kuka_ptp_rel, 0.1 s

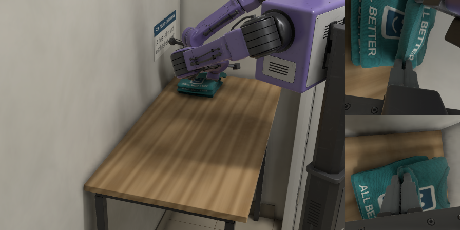R joints 96 1 40 59 -78 -64 -124, 673 -136 105, 44 -34 -83, 37 -77 51, 6. L joints 62 8 83 78 -152 -38 148, 554 -164 102, 57 -58 -58, 26 -54 80, 4. Torso joints 845. Base. Camera -616 1322 842, 61 -65 -45, -72 -69 1

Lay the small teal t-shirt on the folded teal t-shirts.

R: PTP_REL {A1 -0.32, A2 -0.37, A3 -0.03, A4 -0.24, A5 -0.03, A6 0.18, A7 0.22}
R: GRIP(6.8)
L: PTP_REL {A1 -0.11, A2 0.32, A3 -0.17, A4 0.39, A5 0.20, A6 -0.64, A7 0.08}
L: GRIP(0.0)
